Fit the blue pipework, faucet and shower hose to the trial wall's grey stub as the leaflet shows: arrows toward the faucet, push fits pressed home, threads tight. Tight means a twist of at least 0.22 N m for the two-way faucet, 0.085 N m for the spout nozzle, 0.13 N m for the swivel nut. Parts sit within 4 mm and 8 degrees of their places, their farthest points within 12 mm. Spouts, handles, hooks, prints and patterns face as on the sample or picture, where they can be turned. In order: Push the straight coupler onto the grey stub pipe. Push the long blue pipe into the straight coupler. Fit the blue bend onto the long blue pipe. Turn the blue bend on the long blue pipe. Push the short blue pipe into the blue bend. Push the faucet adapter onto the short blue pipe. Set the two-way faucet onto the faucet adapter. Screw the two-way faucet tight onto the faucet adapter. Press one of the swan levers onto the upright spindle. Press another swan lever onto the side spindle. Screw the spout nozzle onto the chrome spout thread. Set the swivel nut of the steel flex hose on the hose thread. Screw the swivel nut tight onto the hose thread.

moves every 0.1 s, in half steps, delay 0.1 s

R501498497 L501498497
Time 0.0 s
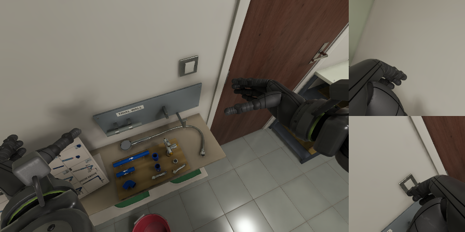C554 R530560304411536529536515592080t513490603i518589604m503590605r489590602l476588586e634546273 L446559279484534593599500517080t513510603i518411604m503411605r489410602l476412586e451526175

B501497504
B505488514
B511477527
L512498504 B517466540
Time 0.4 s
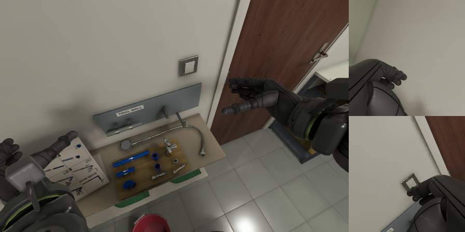C554 R528560304411536527534514593080t513490603i518589604m503590605r489590602l476588586e634545275 L444559277482534592598499520080t513510603i518411604m503411605r489410602l476412586e453526175

R516502509 B522456551
B526449560
B528445565
R497500499 B529444567
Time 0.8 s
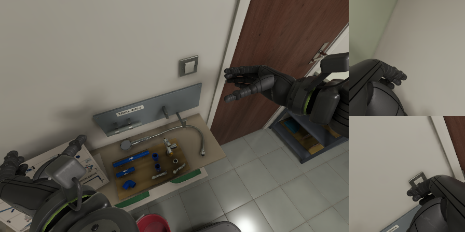C554 R529560314407535512519515597080t513490603i518589604m503590605r489590602l476588586e637546299 L451558273467534588594500535080t513510603i518411604m503411605r489410602l476412586e472526173

B529445567
B528448564
B525452558
B520459548
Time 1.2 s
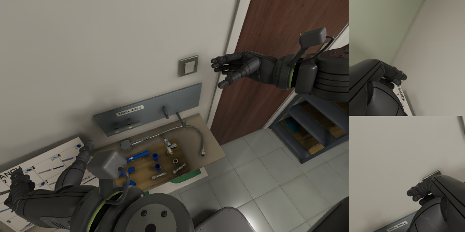C554 R524560323407536494499515599080t513490603i518589604m503590605r489590602l476588586e633546330 L456559268450534580585500553080t513510603i518411604m503411605r489410602l476412586e496526174

B515469537
B509480524
B504491511
hold
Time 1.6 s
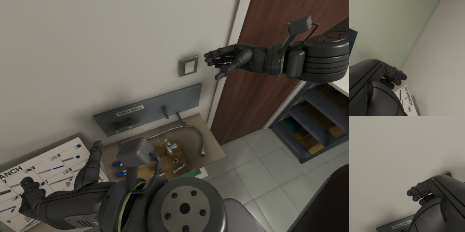C554 R523561329408535484489515598080t513490603i518589604m503590605r489590602l476588586e629545348 L460559267443534574579500561080t513510603i518411604m503411605r489410602l476412586e511526176

hold
hold
hold
hold
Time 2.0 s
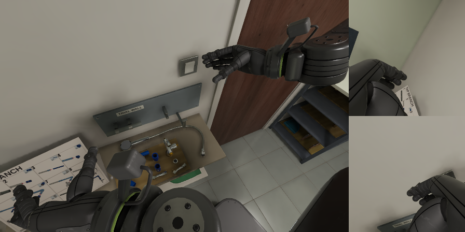C554 R521560326408536485489515598080t513490603i518589604m503590605r489590602l476588586e628546349 L458559265443534575579500561080t513510603i518411604m503411605r489410602l476412586e512526177

hold
hold
hold
hold
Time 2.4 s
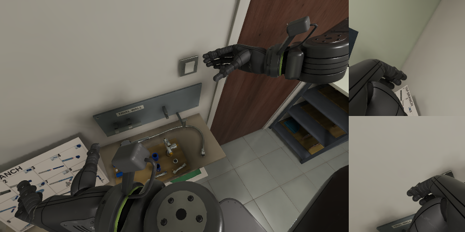C554 R522560328408536485489515598080t513490603i518589604m503590605r489590602l476588586e628546349 L459559266443534574579500561080t513510603i518411604m503411605r489410602l476412586e512526177

R502506499e500506500 L502504499e499506503
R503516501e500518500 L503516501e499516503
R503532501e500534500 L503530501e499532503
R504544499e498546501 L504546499e498544501
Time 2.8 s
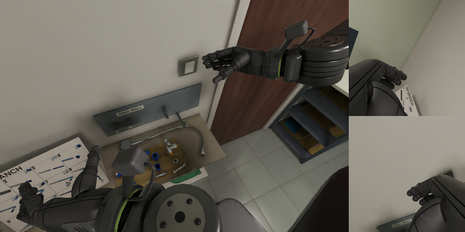C554 R522562327408536485489515598080t513490603i518589604m503590605r489590602l476588586e628547349 L459561266443534574579500561080t513510603i518411604m503411605r489410602l476412586e512527177

R503558497e497556503 L503558497e494552502
R503558497e499556503 L503560497e494552502
R502558499e499556503 L502558499e495552504
R502554499e500554500 L502552499e497552503
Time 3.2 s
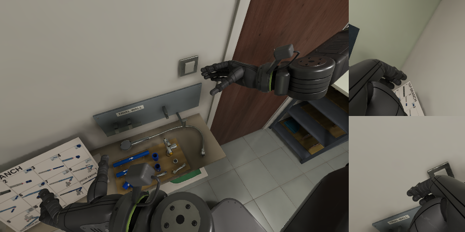C554 R522572327408536485489515598080t513490603i518589604m503590605r489590602l476588586e628556349 L459571266443534574579500561080t513510603i518411604m503411605r489410602l476412586e511536177

R504552499e500552500 L504550499e499552503
R504550499e500552500 L504548499e500550500
R504548499e500550500 L504548499e501550502
R502550499e500552500 L502550499e499550503
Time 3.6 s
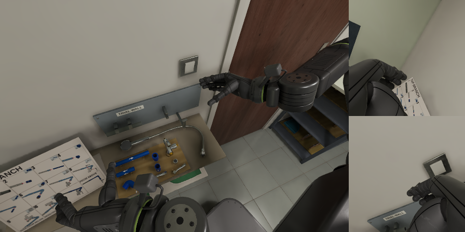C554 R522582327408536485489515598080t513490603i518589604m503590605r489590602l476588586e628565349 L459580266443534574579500561080t513510603i518411604m503411605r489410602l476412586e511545177

R502548499e500552500 L502548499e501550502
R502550499e500552500 L502548499e498552501
R504550499e500552500 L504548499e498552501
R504548499e500552500 L504548499e498550501
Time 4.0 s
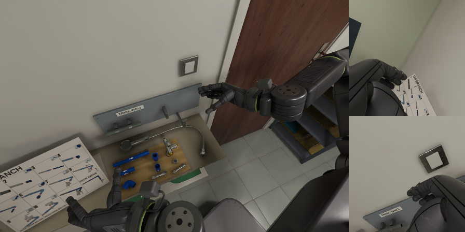C554 R522591327408536485489515598080t513490603i518589604m503590605r489590602l476588586e628574349 L459589266443534574579500561080t513510603i518411604m503411605r489410602l476412586e511554177

R504540499e501548497 L504542499e504548500
R502528499e501538497 L502528499e506540500
hold
hold
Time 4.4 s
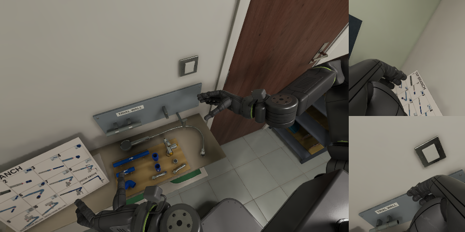C554 R522598327408536485489515598080t513490603i518589604m503590605r489590602l476588586e628582349 L459596266443534574579500561080t513510603i518411604m503411605r489410602l476412586e511563177

hold
hold
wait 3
Rr500497501
Ri501500500m501500500r500480500l501490505
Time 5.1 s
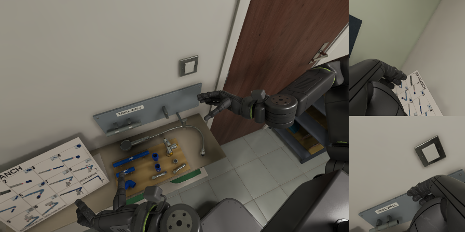C554 R522598327408536485489515598080t513490603i518589604m503590605r489590602l476588586e628583349 L459596266443534574579500561080t513510603i518411604m503411605r489410602l476412586e512564177

Ri502500500r501451484l504464503
Rm502500500r502450462l506447484
Rr502468457l505458462
Rr501490472l502482463
